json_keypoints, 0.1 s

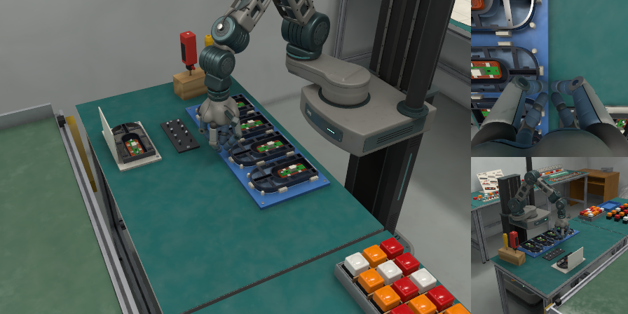R 466 -39 861, 0 1 -100, 69 -73 -1, 15, tips 0 -17 157, 17 0 157, 0 17 158, -17 0 157. Base. Camera 936 941 1675, -37 -69 -62, -88 47 -1
{"arm": {"points": [466.3, -39.8, 981.3, 453.8, -26.3, 861.4, 477.8, -51.7, 861.1], "thumb": [0.0, -17.2, 157.2], "index": [16.6, 0.0, 157.3], "middle": [0.0, 16.8, 157.6], "ring": [-16.7, 0.0, 156.9]}, "base": [0.0, 0.0, 0.000]}

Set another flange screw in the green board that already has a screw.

{"arm": {"points": [495.9, -85.0, 981.2, 483.8, -71.9, 861.2, 507.9, -97.5, 861.1], "index": [15.8, 0.0, 157.3], "middle": [0.0, 16.1, 157.5], "ring": [-16.0, 0.0, 156.9]}, "base": [-0.2, 0.0, 0.000]}
